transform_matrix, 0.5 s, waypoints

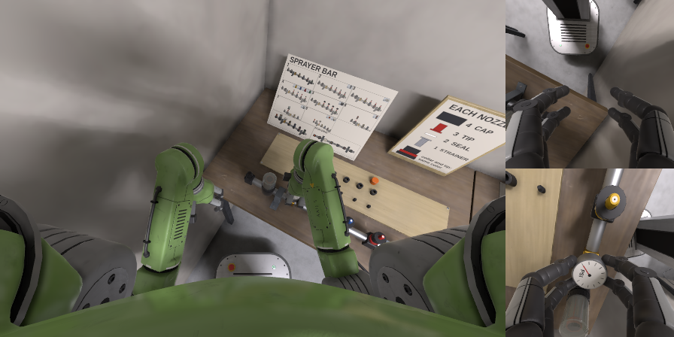R 346 -141 116, 1 1 -100, -98 21 -1, 35, tips 18 -26 146, 18 25 146, -18 25 146, -18 -25 146. L 296 150 168, 0 1 -100, -1 100 1, 60, tips 18 38 147, 18 -38 147, -18 -38 147, -18 38 147. Base. Head 0 63. Camera 94 0 805, 45 0 -89, 0 -100 0
right matrix: -0.212 -0.977 0.008 0.346 -0.977 0.212 0.007 -0.141 -0.008 -0.006 -1.000 0.116; gripper: 0.035; thumb: 0.018 -0.026 0.146; index: 0.018 0.025 0.146; middle: -0.018 0.025 0.146; ring: -0.018 -0.025 0.146
left matrix: -1.000 -0.007 0.000 0.296 -0.007 1.000 0.006 0.150 0.000 0.006 -1.000 0.168; gripper: 0.060; thumb: 0.018 0.038 0.147; index: 0.018 -0.038 0.147; middle: -0.018 -0.038 0.147; ring: -0.018 0.038 0.147
base: 0.000 0.000 0.000
head: 0.001 1.101

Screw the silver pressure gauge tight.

right matrix: -0.979 -0.205 0.007 0.347 -0.205 0.979 -0.001 -0.141 -0.007 -0.002 -1.000 0.117; gripper: 0.020; thumb: 0.018 -0.023 0.145; index: 0.018 0.018 0.144; middle: -0.018 0.017 0.144; ring: -0.018 -0.018 0.144
left matrix: -1.000 -0.007 -0.001 0.297 -0.007 1.000 0.006 0.151 0.001 0.006 -1.000 0.167; gripper: 0.059
base: 0.000 0.000 0.001
